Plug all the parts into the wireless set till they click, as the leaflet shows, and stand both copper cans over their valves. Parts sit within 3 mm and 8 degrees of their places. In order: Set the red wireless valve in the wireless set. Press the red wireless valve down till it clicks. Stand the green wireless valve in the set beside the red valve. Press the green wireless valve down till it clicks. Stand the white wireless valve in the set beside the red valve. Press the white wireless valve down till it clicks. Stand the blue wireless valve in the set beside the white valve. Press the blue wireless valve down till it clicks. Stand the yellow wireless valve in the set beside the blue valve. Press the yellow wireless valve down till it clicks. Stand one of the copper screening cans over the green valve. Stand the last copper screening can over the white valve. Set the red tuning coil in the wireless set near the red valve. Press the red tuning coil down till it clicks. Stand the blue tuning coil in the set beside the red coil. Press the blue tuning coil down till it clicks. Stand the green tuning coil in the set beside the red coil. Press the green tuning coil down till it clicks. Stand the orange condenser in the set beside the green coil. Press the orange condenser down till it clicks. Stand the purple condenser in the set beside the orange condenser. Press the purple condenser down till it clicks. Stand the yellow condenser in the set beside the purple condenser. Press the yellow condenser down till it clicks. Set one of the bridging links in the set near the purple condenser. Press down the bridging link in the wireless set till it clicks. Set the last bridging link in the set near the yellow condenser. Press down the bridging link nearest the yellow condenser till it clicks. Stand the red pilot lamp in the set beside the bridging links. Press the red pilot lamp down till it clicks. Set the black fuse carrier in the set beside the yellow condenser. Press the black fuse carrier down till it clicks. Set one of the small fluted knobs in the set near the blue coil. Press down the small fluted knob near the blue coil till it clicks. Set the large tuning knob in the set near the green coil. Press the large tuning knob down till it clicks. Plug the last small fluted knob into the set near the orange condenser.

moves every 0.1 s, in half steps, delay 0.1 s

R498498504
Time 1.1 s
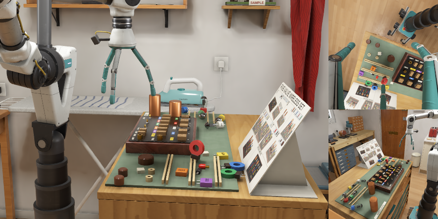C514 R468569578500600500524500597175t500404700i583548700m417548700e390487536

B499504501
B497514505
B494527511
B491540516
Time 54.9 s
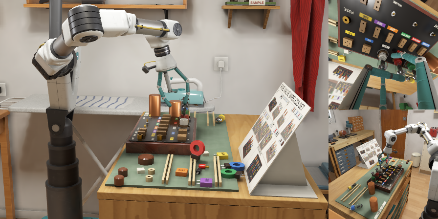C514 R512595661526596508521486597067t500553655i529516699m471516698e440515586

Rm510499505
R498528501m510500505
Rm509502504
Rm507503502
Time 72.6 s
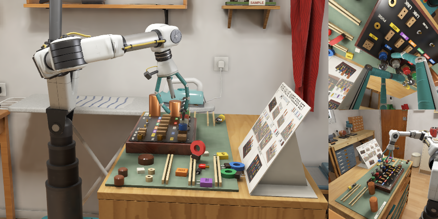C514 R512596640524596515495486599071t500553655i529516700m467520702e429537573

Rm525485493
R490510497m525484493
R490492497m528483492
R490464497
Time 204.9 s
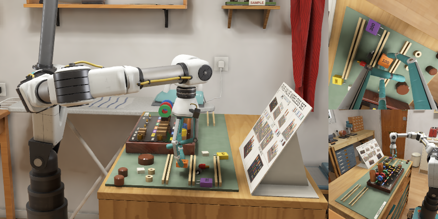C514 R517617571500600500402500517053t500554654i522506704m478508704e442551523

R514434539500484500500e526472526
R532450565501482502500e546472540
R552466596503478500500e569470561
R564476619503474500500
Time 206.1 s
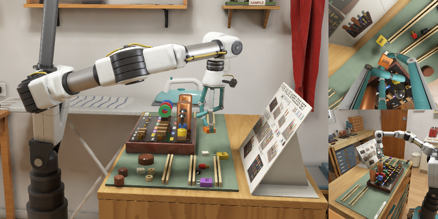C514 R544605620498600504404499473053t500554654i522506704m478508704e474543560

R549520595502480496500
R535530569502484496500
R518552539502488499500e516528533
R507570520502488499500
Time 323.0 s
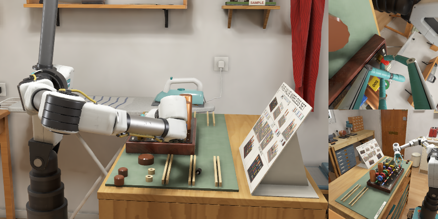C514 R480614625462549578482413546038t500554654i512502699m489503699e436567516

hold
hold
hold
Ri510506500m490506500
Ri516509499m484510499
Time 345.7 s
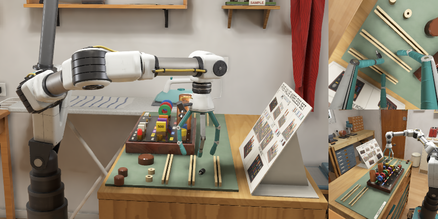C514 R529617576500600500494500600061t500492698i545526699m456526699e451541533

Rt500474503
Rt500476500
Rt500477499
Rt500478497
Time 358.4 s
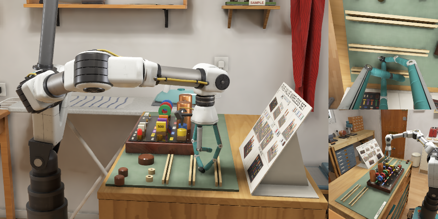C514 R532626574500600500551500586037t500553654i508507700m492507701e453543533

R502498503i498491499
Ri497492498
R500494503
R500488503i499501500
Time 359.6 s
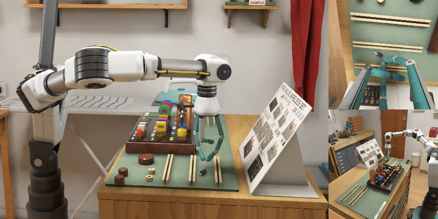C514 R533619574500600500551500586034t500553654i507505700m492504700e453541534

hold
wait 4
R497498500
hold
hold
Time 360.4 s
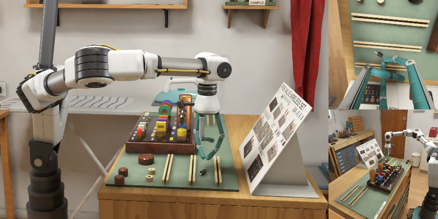C514 R533618574500600500551500586034t500553654i507505700m492504700e453540535

R497496502
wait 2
R498482504497500502500
R500468503494500505500
R502454506483502510500
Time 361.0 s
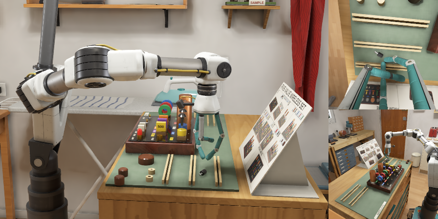C514 R533617574500600500551500586034t500553654i507505700m492504700e453540535

R500450507473502514500
R500458507470502517500
R501474504472502515500
R498498501473504514500
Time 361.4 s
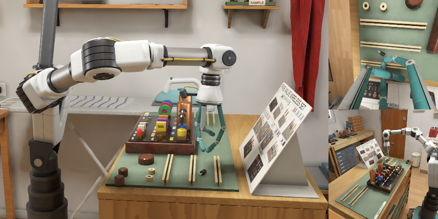C514 R533610574493599489551513585034t500553654i507505700m492504700e458535542

R497520500473504514500
R496536498479502512500
R496542498484502509500
R496530498
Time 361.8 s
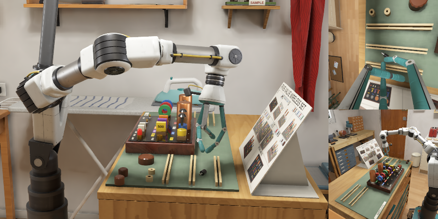C514 R532612573485596475551529581034t500553654i507505700m492504700e464534550

hold
hold
hold
hold
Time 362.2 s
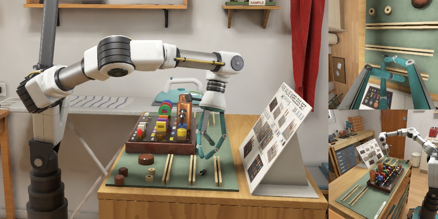C514 R532616572483594472551533580034t500553654i507505700m492504700e466535552

R498498501i512506500m488507500
hold
hold
hold
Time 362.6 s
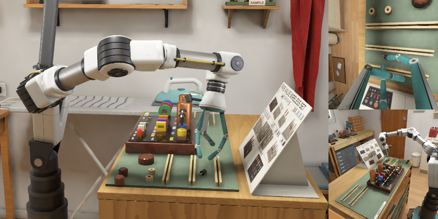C514 R532616572483594472551533580050t500553654i517510700m482510700e466535552

Ri501501500
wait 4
R497504502500498500500
R497512500500496500500
R496524498500494500500
R495534496500492500500
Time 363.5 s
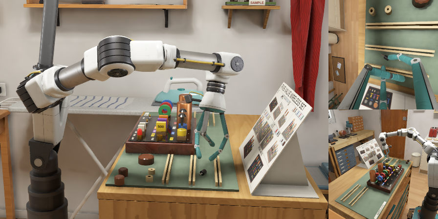C514 R532617572483594472550533580052t500553654i519511700m480511700e466536551

R492540496
R493542497500494500500e503516493
R495536496
R496528498
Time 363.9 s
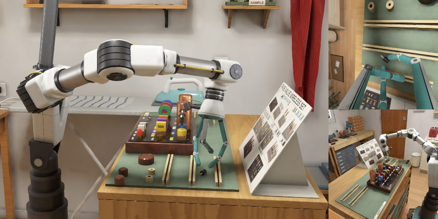C514 R531623571484594471547533582052t500553654i519511700m480511700e466538550

R497516500
hold
hold
hold
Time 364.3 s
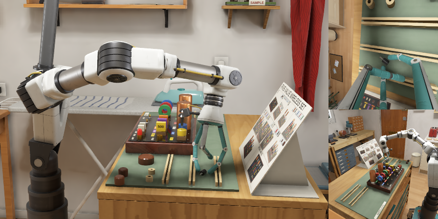C514 R531627570484594471546533582052t500553654i519511700m480511700e466539549

hold
Ri490494500m510494500
Ri479487494m522487494
hold
Ri481490492m519490492
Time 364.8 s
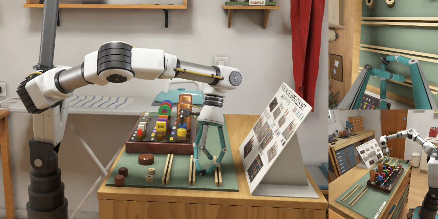C514 R531627570484594471546533582040t500553654i512506699m488506699e466539549

Ri472491488m528490488
Ri471493488m530492487
Rm530494487
Ri471497489m529497488
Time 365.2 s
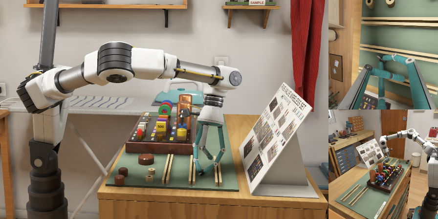C514 R531627570484594471546533582036t500553654i511498698m490498698e466539549

hold
hold
R497480502502500499500
R496462501507500500500
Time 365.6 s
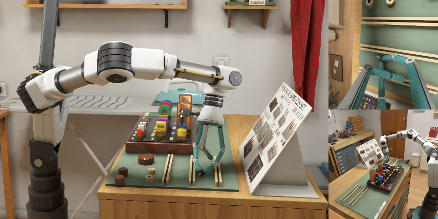C514 R531627570484594471546533582036t500553654i511498698m490498698e466539549

R490442493520496498500
R479434485535494497500
R461434474551488495500
R440444464561486493500
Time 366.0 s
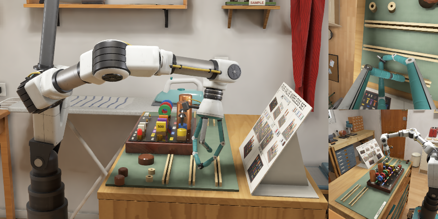C514 R530620570485597480545525586036t500553654i511498698m490498698e461538545

R427456457570484491500
R420466454575484488500
R418476455577484484500
R418484455578484481500
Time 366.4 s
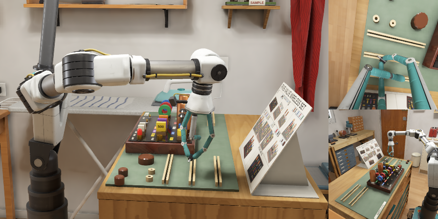C514 R520613565490598515538490592036t500553654i511498698m490498698e443545525

R417490456578484478500e363590423
R417496456578486475500
R415502458577488474500
R414506459575490471500
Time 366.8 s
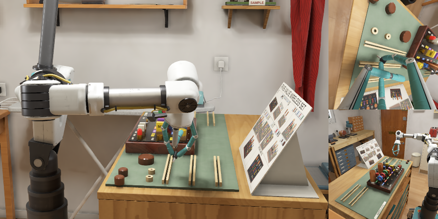C514 R508611561498584555526448581036t500553654i511498698m490498698e421560511

R413512462572492470500
R415518465565494470500
R429528473556496475500
R446538480544498478500
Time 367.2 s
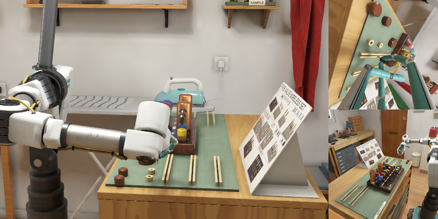C514 R495611556506555583511417554036t500553654i511498698m490498698e401572507

R466546490529500486500
R482548496
R491534501
R497518502
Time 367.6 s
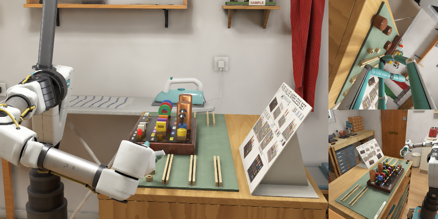C514 R488617554510536593503407536036t500553654i511498698m490498698e393576506

hold
hold
hold
R497498502502500499500
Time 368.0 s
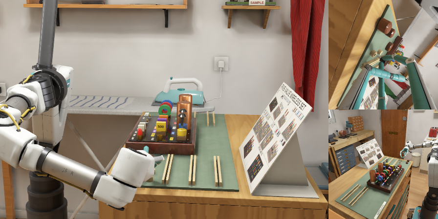C514 R488619554510536593502407536036t500553654i511498698m490498698e393576506

R501502504508498497500
R503506508514498495500
R506510508516500496500
R503510508514500495500
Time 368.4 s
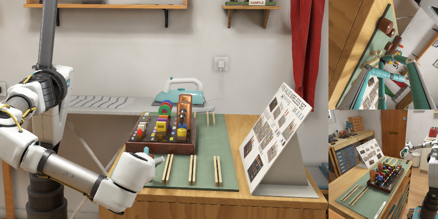C514 R488620554510531594501405531036t500553654i511498698m490498698e395576506

R499510506
R499508506
R498508504
R500508503
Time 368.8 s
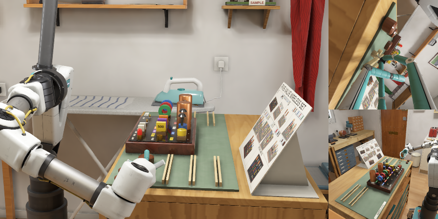C514 R489621555510527596499404527036t500553654i511498698m490498698e396577507

R498508501
R498508501
R497508502
R498508504
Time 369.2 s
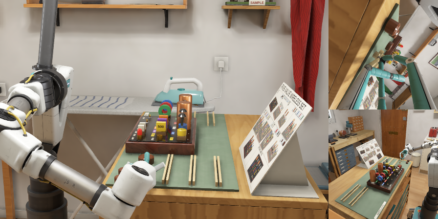C514 R489623555510527596499404527036t500553654i511498698m490498698e397577507

R498508504
R498506504
hold
hold
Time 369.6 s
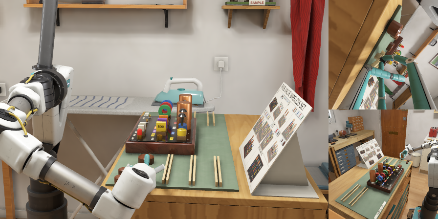C514 R489625555510527596499404527036t500553654i511498698m490498698e397577507

R498498501
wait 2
Ri516509500m484509500
Ri514508498m486508498
Ri513507497m487507497
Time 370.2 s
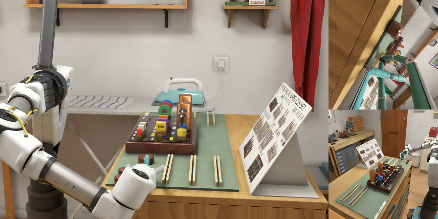C514 R489625555510527596499404527036t500553654i511499698m490499697e397577507

Ri508506501m491506501
Ri499504503m500505503
Ri497504504m503504504
Ri495501502m505501502
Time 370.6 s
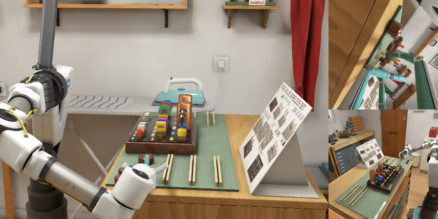C514 R489625555510527596499404527058t500553654i525509698m475509697e397577507

Rm504500501
Ri498500500
hold
hold
R496484498495500496500
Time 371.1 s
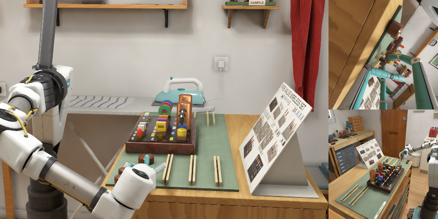C514 R489625555510527596499404527052t500553654i520511700m481511700e397577507

R495470494487496489500
R497460492472490475500
R497456492458482462500
R499454498444474449500
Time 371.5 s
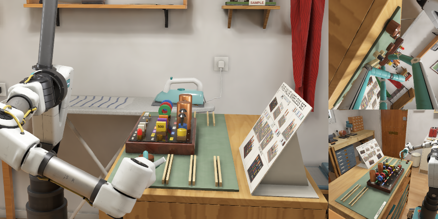C514 R489622553510534593491407535052t500553654i520511700m481511700e396577507

R498452501433464442500
R497452507430456440500
R499452513426448442500
R500456517427442447500
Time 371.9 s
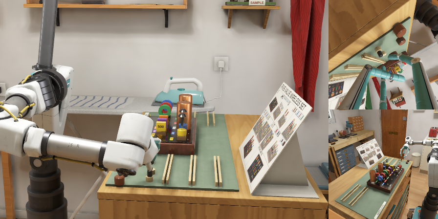C514 R488616553508563578455433559052t500553654i520511700m481511700e393575506

R501458522427436454500
R500460524428432461500
R501462529427428467500
R501464532430426474500
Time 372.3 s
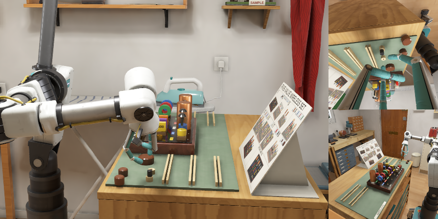C514 R488612554505587549421473556052t500553654i520511700m481511700e398571507

R502468533432424480500
R502480533439430487500
R501496529447438494500
R500514520462454498500
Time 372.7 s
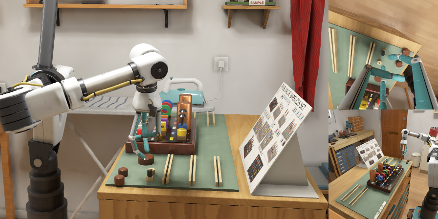C514 R489609557502599515403498524052t500553654i520511700m481511700e410564508

R498526511476470500500
R497524507
Re498490501
R498504504
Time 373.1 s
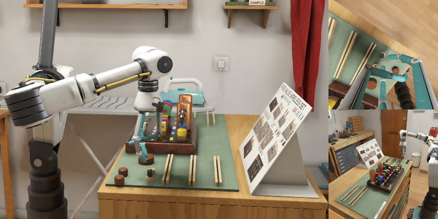C514 R489612557500600501400500507052t500553654i520511700m481511700e416561510

hold
hold
hold
Rt500479522i498499500m502499500
Rt500477523
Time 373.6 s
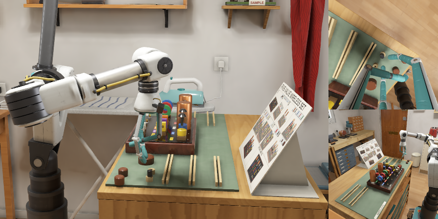C514 R489613558500600501400500507052t500553654i520511700m481511700e416560510

Rt500476522i498499500
Rt500472519
Rt500471517
Rt500470515
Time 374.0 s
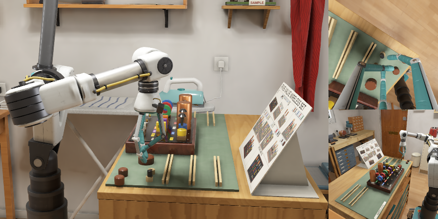C514 R489613558500600501400500507029t500523683i518510700m483510700e416560510

Rt500473509
Rt500478505
hold
hold
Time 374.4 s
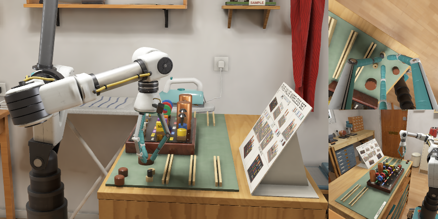C514 R489613558500600501400500507023t500485699i518510700m483510700e416560510

hold
hold
R500504503e496498501
R502512503
R504524505
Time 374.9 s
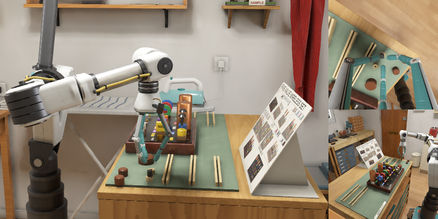C514 R489613558500600501400500507027t500480700i518510700m483510700e416560510

R504536505498500501500
R501544504
R501544504
R500538503
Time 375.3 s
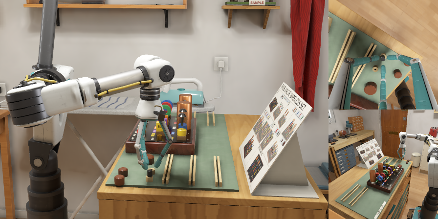C514 R490619558500600500400500507027t500480700i518510700m483510700e417561510

R498528504
R497516502
hold
R498502501
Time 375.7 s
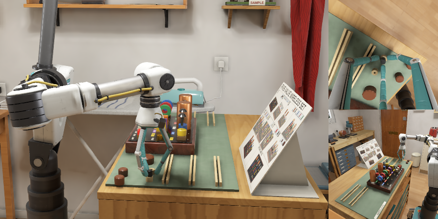C514 R489624558500600500400500507027t500480700i518510700m483510700e416562510

hold
hold
hold
Rt500522497i478488493m522488493
hold
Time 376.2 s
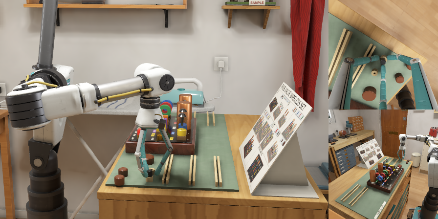C514 R490625558500600500400500507027t500480700i518510700m483510700e416563510

Rt500519496
Rt500526491i474485488m526485488
Rt500526490i474484487m526484486
Rt500525491
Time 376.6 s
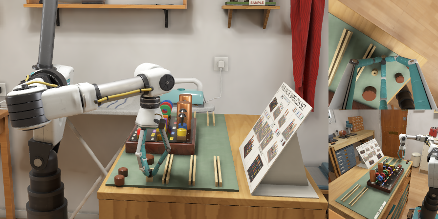C514 R490625558500600500400500507010t500490700i510507698m490507698e416563510

Rm526482486
hold
hold
R497476502
R498456504
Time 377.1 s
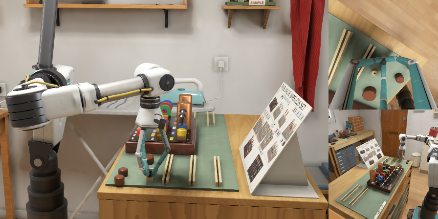C514 R490625558500600500400500507009t500491700i510507698m490507698e416563510

R499434508500496500500
R498424518500492500500
R503428545500486500500e525468511
R508436576500480500500
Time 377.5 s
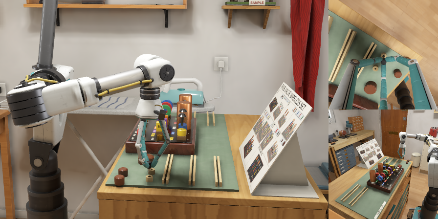C514 R490616559500600500400500505009t500491700i510507698m490507698e417561510

R511446615500470500500
R514452643502460499500
R515456662502454499500e599448555
R514460670502450499500e606446569
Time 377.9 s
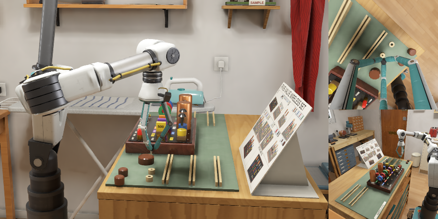C514 R492607574500600500400500490009t500491700i510507698m490507698e428553515

R514464673502448499500e607450576
R514468673502450499500e608454588
R513476665503454498500e600464591
R512482654504460499500e588470587
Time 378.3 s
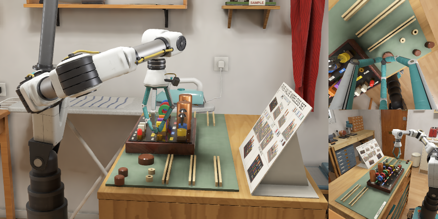C514 R495601601501600501407501463009t500491700i510507698m490507698e447544528

R511496625504470499500
R507512591502478499500
R503532555502486499500
R500542527
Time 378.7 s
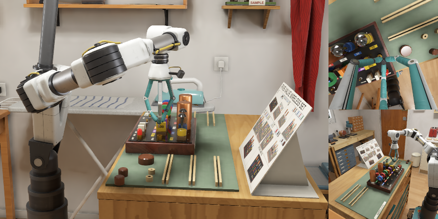C514 R497600623501600502416501446009t500491700i510507698m490507698e460539542

R498534511
hold
R498506501
hold
